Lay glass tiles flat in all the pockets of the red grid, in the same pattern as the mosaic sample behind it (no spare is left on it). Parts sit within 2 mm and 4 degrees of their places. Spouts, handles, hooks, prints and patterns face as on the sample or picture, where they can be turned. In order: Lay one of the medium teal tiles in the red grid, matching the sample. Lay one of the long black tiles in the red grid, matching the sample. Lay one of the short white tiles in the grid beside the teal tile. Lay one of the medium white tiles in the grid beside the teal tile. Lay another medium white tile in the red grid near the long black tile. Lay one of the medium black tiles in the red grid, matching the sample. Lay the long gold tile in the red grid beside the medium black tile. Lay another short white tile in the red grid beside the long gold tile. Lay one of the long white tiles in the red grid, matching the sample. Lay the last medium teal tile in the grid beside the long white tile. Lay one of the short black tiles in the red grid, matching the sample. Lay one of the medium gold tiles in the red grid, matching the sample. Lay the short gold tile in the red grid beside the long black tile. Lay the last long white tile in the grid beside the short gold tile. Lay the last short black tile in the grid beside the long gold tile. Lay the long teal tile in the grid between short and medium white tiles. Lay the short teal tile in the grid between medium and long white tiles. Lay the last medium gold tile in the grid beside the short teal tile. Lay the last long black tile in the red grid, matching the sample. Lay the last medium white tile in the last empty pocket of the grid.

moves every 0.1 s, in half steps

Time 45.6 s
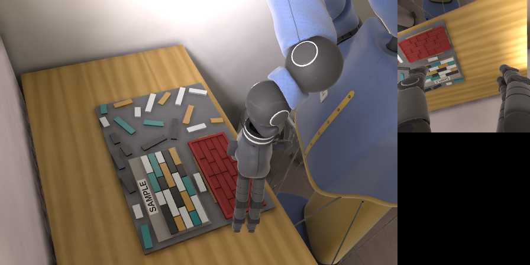C549 R539673361500600499503499400152t500408677i515590678m485590678e546571473

R502498501
B495500500
B484500500
B475500500
R513494500 B475500500
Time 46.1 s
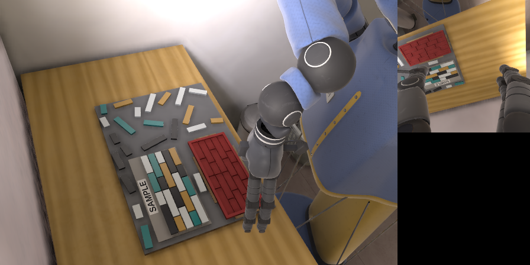C549 R547673362500600499503499400152t500408677i515590678m485590678e552571473

B484500500
hold
hold
hold
hold
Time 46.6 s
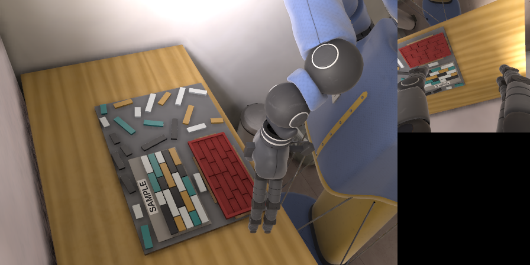C549 R548674362501600499503499400152t500408677i515590678m485590678e555571473

hold
hold
hold
hold
hold
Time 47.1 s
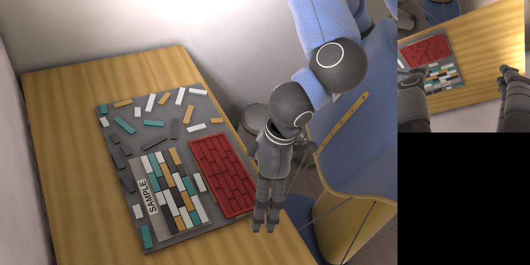C549 R549673362500600499503499400152t500408677i515590678m485590678e556571473

hold
hold
hold
hold
hold
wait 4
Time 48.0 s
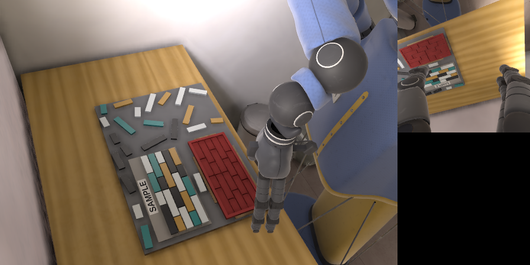C549 R549673362500600499503499400152t500408677i515590678m485590678e555571473

R498502506500494500500t500502500i500498500m500498500
R494508515500488500500t500511500i500489500m500489500
R488516528500480500500t500512500i500488500m500488500
R481522536500472500500t500510499i500489499m500489499
R477526543500466500500t500508499i500490499m500490499
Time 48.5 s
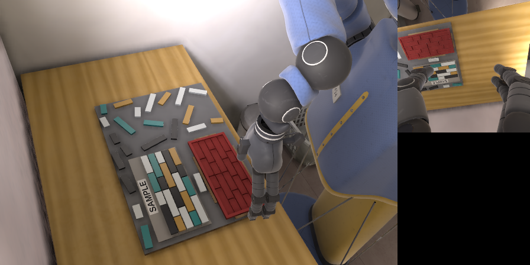C549 R546677367500600500518499402134t500421677i515577678m485577678e553572478

R476528547500462500500t500506500i500489500m500489500
R473530548500462500500t500506500i500488500m500488500e488500542
R473530548500462500500t500507500i500488500m500488500e490498541
R475530549500462500500t500507500i500488500m500488500
R473530548500462500500t500508500i500488500m500488500
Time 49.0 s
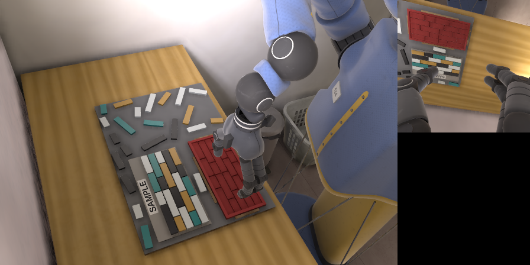C549 R538686382501600499555499416103t500432677i515558678m485558678e550572489

R474530547500462500500t500508500i500488500m500488500
R474530547501462502500t500509500i500488496m500488496
R474530547499462502500t500509500i500488491m500488491e497500532
R476528547500462500500t500510500i500487484m500487484
R474528547500462500500t500510500i500488486m500488486
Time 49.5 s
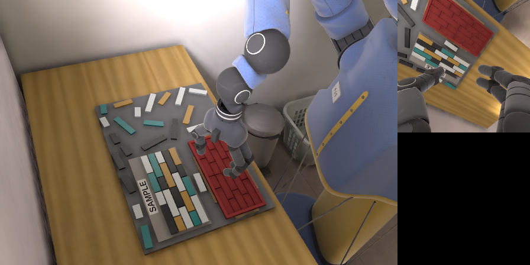C549 R530695395500600499581499442068t500446677i515537665m485537665e548572500

R474530547502462501500t500511494i500489491m500489491
R474530547500460500500t500512489i500490497m500490497
R474530547500460500500t500512484i500494499m500494499
R473530548499462502500t500512487i500495500m500495500e498502529
R474530547501462502500t500510492i500496500m500496500e499500525
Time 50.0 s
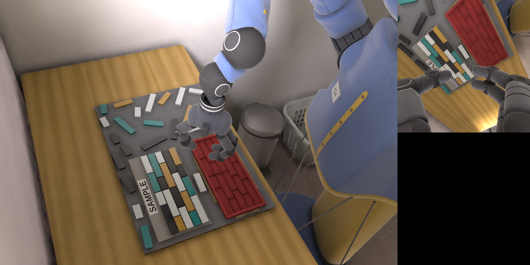C549 R522704409500600499597500475037t500466660i515525660m485525660e547573509

R476530545502462501500t500507497e495504524
R474530545500462500500t500505500e495506526
R472530546500462500500t500505501
R473530548500462500500t500503500
R476530547499462502500t500504499i500498499m500498499
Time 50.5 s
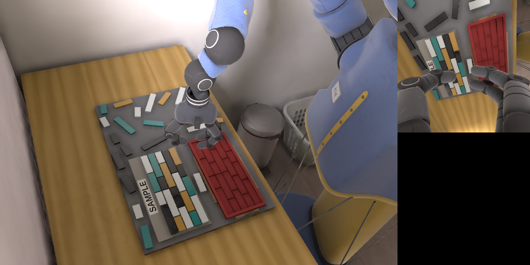C549 R514713422501600499599499512027t500474658i515523660m485523660e545574516

R474530547499462502500t500501500i500499500m500499500
R474530547502462501500t500503499i500497499m500497499e497506518
R474528545502462501500t500501501i500501501m500501501e497504516
R474528545499460502500e494506519
R474530547499462502500e491512524
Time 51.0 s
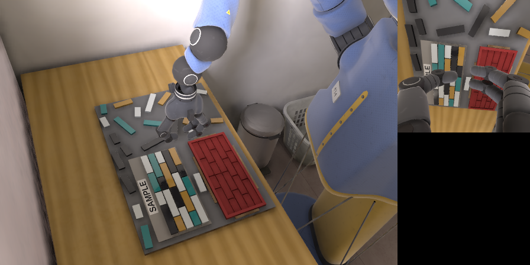C549 R507722435500600499588500548024t500476659i515522660m485522660e545575522

R474530547500462500500e477532537
R474530547500462500500e470544545
R473530548500462500500e466550553
R474530547501460502500e471548550
R474530545501460502500e471552550
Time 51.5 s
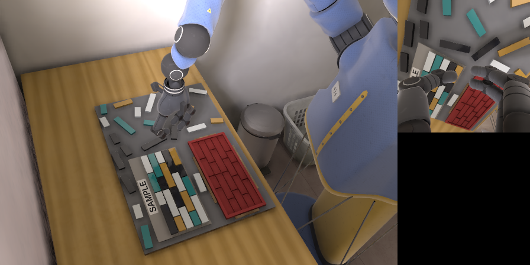C549 R499731449500600499565500576024t500476659i515523660m485523660e538585535

R474530545502462501500e474550547
R474530547500462500500e474556553
R474530547500462500500e479552550
R474530547500462500500e481554551
R474528547501462502500e485548544
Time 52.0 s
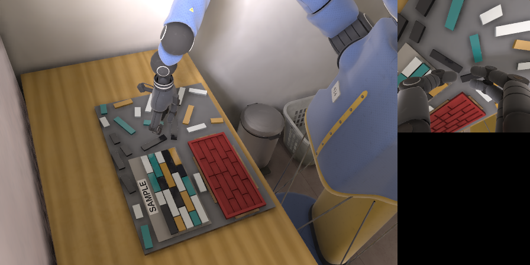C549 R492739461501600499536500593024t500476659i515523660m485523660e533599549

R475528543501464502500e489540538
R478526539502466501500e486548542
R482520532500472500500e490540535
R488516526500478500500
R492508514501486502500
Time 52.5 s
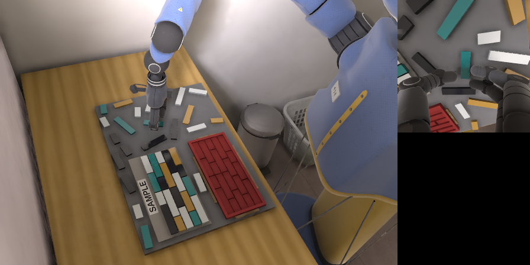C549 R486746472501600499507501600024t500476659i515523660m485523660e531608558

R496502505501494502500
R500498500
R502498501500500500500
hold
hold
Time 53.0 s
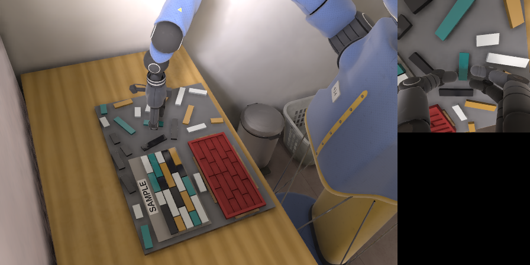C549 R485747473500600500505500600024t500476659i515523660m485523660e531608558

R501496496
hold
R503496497
R504494495
hold
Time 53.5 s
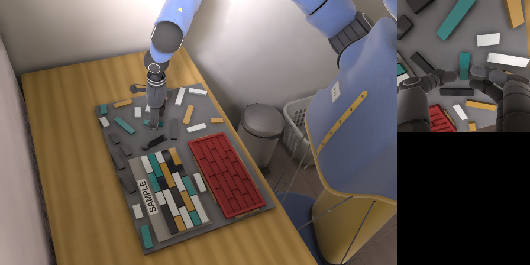C549 R485746472500600500505500600024t500476659i515523660m485523660e531608558

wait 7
R502498501
hold
hold
hold
R502500499
R502504499
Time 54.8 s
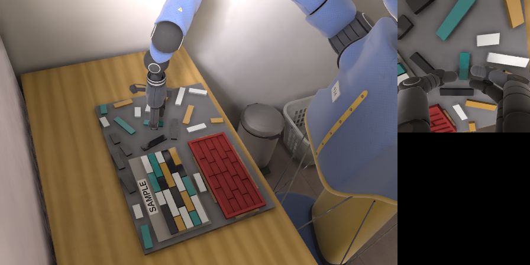C549 R485747472500600500505500600024t500476659i515523660m485523660e531608558

R502506501500498500500
R500508500
R500508500
R502508501
R502508501
